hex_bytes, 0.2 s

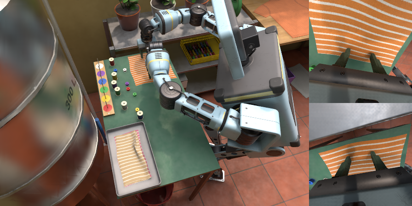R -43 962 1030, 0 100 1, 97 0 26, 60. L 10 961 858, 1 100 0, 97 -1 26, 60. Base. Camera 983, 0 82 57, 100 0 0

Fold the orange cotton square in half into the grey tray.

8047FC8418008008007567FC7D7842800800800754800800800
